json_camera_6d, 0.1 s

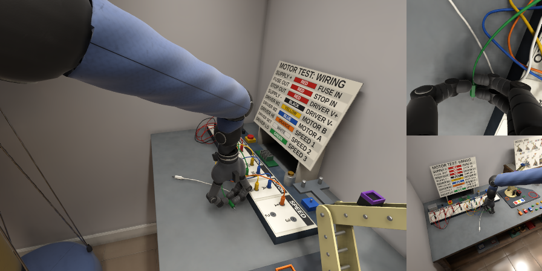R 88 223 712, 8 87 48, 90 -27 34, 3, tips 0 -16 158, 15 7 160, -15 12 160. Base. Camera 538, 0 -88 -47
{"arm": {"position": [0.088, 0.223, 0.712], "rotation": [-0.421, -0.407, 0.810, 0.904, -0.265, 0.336], "gripper": 0.003, "thumb": [0.000, -0.016, 0.158], "index": [0.015, 0.007, 0.160], "middle": [-0.015, 0.012, 0.160]}, "base": [0.000, 0.000, 0.000]}

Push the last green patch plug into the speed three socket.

{"arm": {"position": [0.091, 0.210, 0.704], "rotation": [-0.449, -0.460, 0.766, 0.888, -0.329, 0.323], "gripper": 0.000, "thumb": [0.000, -0.014, 0.157], "index": [0.015, 0.005, 0.159], "middle": [-0.015, 0.010, 0.158]}, "base": [0.000, 0.000, -0.001]}
